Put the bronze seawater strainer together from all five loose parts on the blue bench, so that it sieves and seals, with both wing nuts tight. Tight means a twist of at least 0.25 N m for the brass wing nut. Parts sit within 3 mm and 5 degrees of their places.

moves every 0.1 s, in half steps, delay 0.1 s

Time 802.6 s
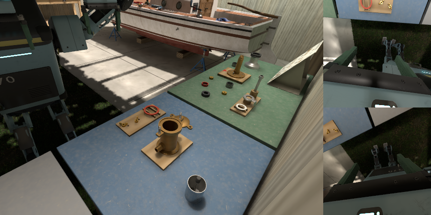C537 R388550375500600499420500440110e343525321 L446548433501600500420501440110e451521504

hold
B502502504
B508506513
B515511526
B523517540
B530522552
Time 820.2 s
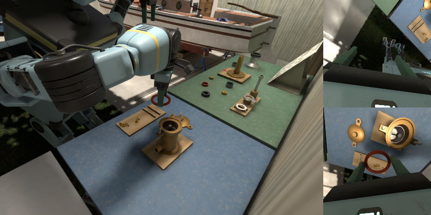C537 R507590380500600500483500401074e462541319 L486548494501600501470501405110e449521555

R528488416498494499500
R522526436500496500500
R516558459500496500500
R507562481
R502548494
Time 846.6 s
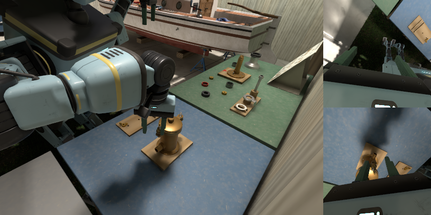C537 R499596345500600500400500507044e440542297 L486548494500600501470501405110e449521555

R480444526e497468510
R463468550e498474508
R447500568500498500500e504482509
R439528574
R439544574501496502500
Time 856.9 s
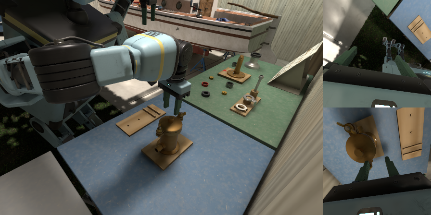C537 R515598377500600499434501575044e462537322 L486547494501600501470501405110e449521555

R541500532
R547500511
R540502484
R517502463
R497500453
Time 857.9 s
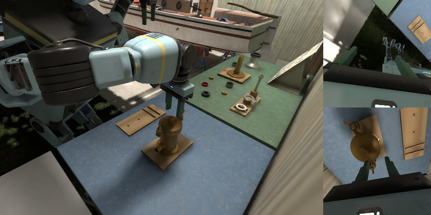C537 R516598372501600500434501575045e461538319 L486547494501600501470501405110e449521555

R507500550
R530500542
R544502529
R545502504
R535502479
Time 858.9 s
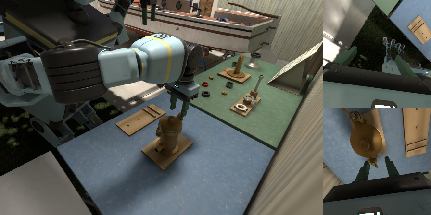C537 R518598371500600500434500575044e462538320 L486548494500600501470501405110e449521555

R467500522
R490500541
R513500549e524494540
R534500541
R547500526
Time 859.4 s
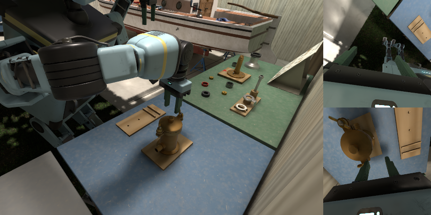C537 R518598380500600499434500575044e464537325 L486548494500600501470501405110e449521555

R544500498
R532500474
R508500459
R485502452
R465502461
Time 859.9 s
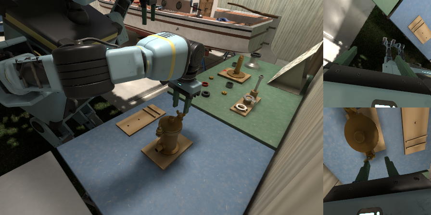C537 R523598374500600500434500575044e464539324 L486548495500600501470501405110e449521555

R453502474
R464500488
hold
hold
hold
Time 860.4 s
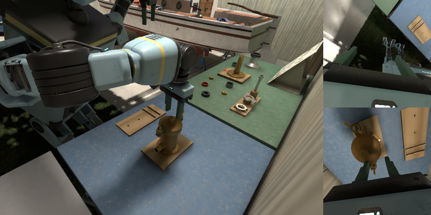C537 R516599370500600500434500575044e460538318 L486548494501600501470501405110e449521555

hold
R514502496502500501494
R530504490502502501488
R535506495500516500500
R527506506500526500496
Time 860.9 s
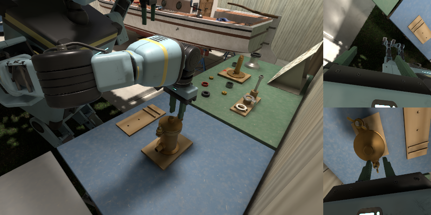C537 R520599369500600500435500576032e461539319 L486547494501600501470501405110e449521555

R516504509500520500500
R509502507500508500472
R503500503
hold
hold
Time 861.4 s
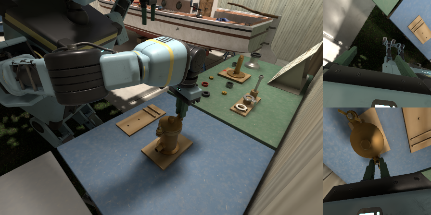C537 R523600371500600500445500583015e464540323 L486547494501600501470501405110e449521555

R502500501500502500500
R502500501500520500500e499490504
R502500501500542500500
R502500501498560499500
R500500500500570500500
R500500500500576500500
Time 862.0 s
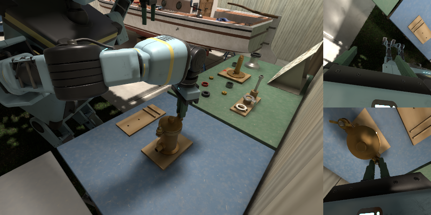C537 R524600371500600500476500597015e464538324 L486548494501600501470501405110e449521555

R500500500500578500500
R500500500500578500500
R500500500500578500500e498482508
R500500500500578500500
R500500500500578500500
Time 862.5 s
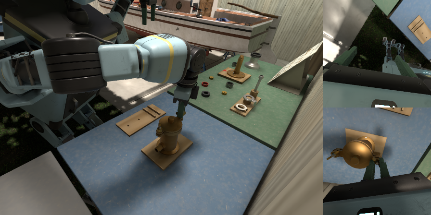C537 R524600371500600500539500592015e463535324 L486547494501600501470501405110e449521555

R500500500499578502500
R500500500499578502500
R500500500500578500500
R500500500500576500500
R500500500500562500500e497484510
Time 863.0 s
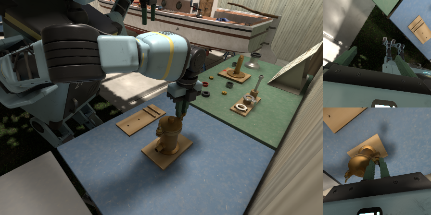C537 R524600371500600500592500538016e463531327 L486548494501600501470501405110e449521555

R500500500500544500500
R500500500500526500500
hold
hold
R500500500500518500500
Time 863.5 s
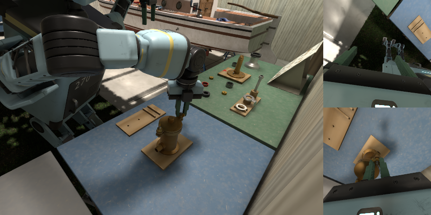C537 R524600371500600500599500513016e462529328 L486547494501600501470501405110e449521555

R500500500500532500500
R500500500500544500500
R500500500500550500500
R500500500500544500500
R500500500500532500500
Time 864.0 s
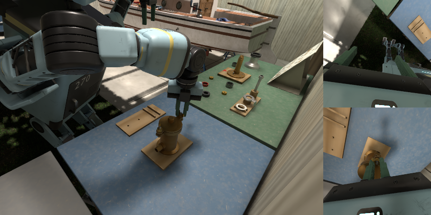C537 R524600371500600500599500483016e462528329 L486548494501600501470501405110e449521555

R500500500500520500500
hold
hold
R500500500500502500518
R500498500500500500500
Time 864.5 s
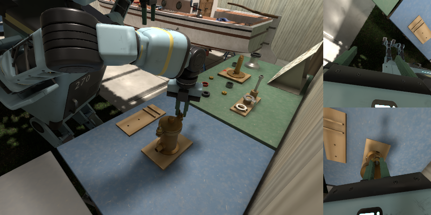C537 R524600371500600500597500475017e462527329 L486548494501600501470501405110e449521555

R500484500
R500466500500500500500
R500452500500498500500
R497448497500492500500
R487456486500466500500
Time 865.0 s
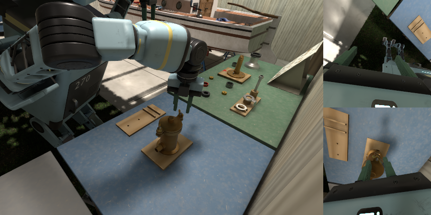C537 R523592371500600500597500476034e460524329 L486547494501600501470501405110e449521555

R478468475500440500500
R475482470500418500500
R476492474500406500500e481508463
R479498479500402500500e484510468
R484498483500400500500e489516472
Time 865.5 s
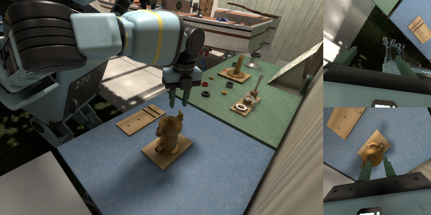C537 R518586365500600500591500542034e455525320 L486547494501600501470501405110e449521555

R485498485500402500500e493520475
R485498485500400500500e490516476
R485500485500402500500e491516479
R487500486500400500500e491518479
R487502486500402500500e493520479
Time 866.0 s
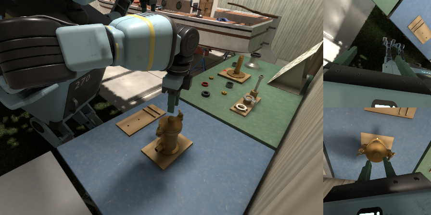C537 R514585361500600500530500595034e453529315 L486548494500600501470501405110e449521555

R486502484500400500500e491518479
R486500484500400500500e491516481
R484504483500400500500e489516480
R480504482500402500500
R477506477500404500500
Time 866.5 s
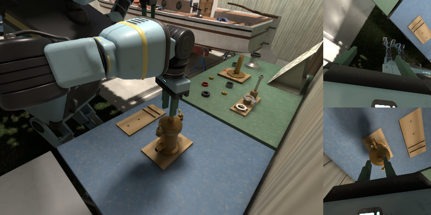C537 R510586356500600500434500575034e449534308 L486548494500600501470501405110e449521555

R475516472500414500500
R475526472500430500500
R482540482500456500500
R495546495
R500544500499496502500
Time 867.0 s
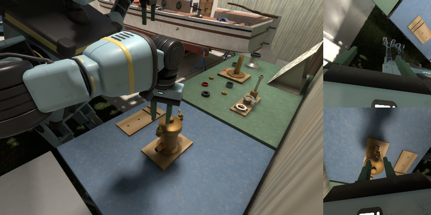C537 R504593350500600500403500524034e445542301 L486547494501600501470501405110e449521555

R500536500
R499524502e499504498
R500512500501502498466
R500504500
R500502500500500500500
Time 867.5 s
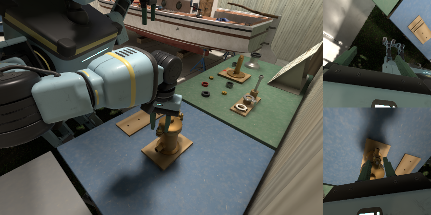C537 R504600350500600500403500523032e446543301 L486548494501600501470501405110e449521555

hold
hold
hold
R500500500500520500500
R500500500500540500500
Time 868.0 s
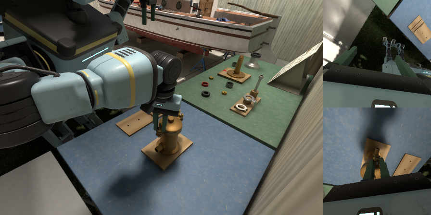C537 R504600350500600500403500525015e446543301 L486548494501600501470501405110e449521555

R500500500500558500500
R500500500500568500500
R500500500500574500500e499486504
R500500500500576500500
R500500500500576500500
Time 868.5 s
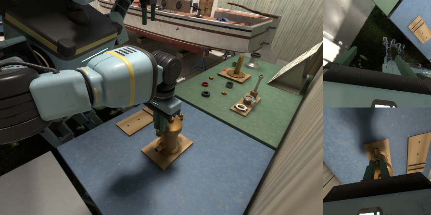C537 R504600351500600500438500578016e445541301 L486548494500600501470501405110e449521555

R501500498500576500500
R501500498500576500500
R501500498500574500500e501490504
R501500498500560500500
R501500498500544500500
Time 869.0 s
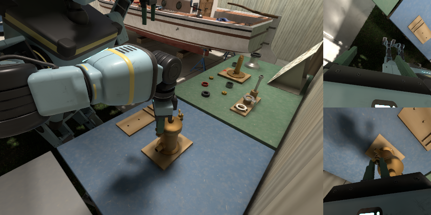C537 R504600351500600500495500600016e445539302 L486547494501600501470501405110e449521555

R501500498500526500500
hold
hold
R501500498500500500518
R501498498500498500500
